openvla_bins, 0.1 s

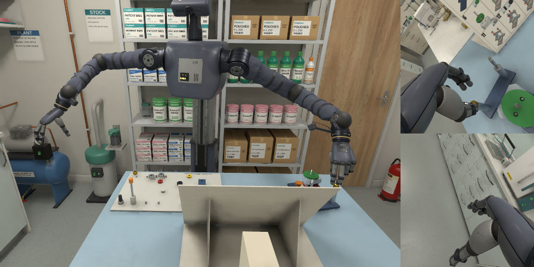R -680 19 1108, -1 93 36, -70 25 -67, 96, tips 15 -12 123, 21 106 124, 4 106 125, -13 107 122, -28 104 102. L 505 168 899, 4 94 35, 30 -35 89, 36, tips 15 -20 125, 24 -71 125, 6 -71 125, -10 -42 57, -22 -42 53. Base. Camera 615, 1 -93 -37

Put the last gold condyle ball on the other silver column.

128 128 128 128 128 128 255 128 128 128 128 128 128 128 128 128 128 128 128 128 128 128 111 124 122 128 134 131 115 128 128 128 128 128 128 128 128 128 128 128 129 128 129 129 128 128 128
